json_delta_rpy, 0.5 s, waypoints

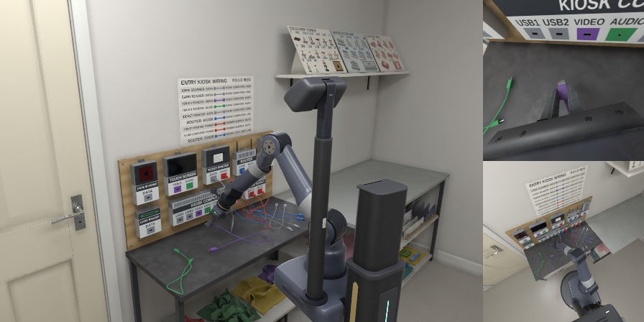R 598 249 84, 45 37 -82, 63 -78 0, 19. Base. Camera -828 842 820, 85 -46 -27, -48 -88 0

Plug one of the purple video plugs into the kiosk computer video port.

{"arm": {"position": {"x": 46.9, "y": -12.5, "z": 12.5}, "rotation": {"roll": 0.5, "pitch": 0.2, "yaw": -21.5}, "grip": 0.00}, "base": {"forward": 0.2, "left": 0.0, "turn_left": 0.0}}
